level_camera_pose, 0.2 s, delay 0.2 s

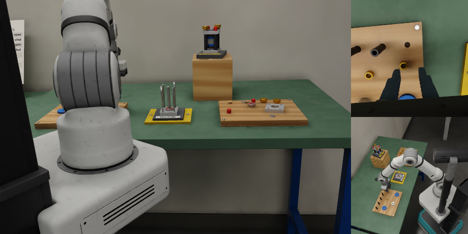R -234 314 1163, 1 100 0, 100 -1 -8, 31. Base. Camera 383, -1 33 95, 100 4 0
R442579541501600500600499492031 B500500500

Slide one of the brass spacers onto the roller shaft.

R439580541500600501600500492031
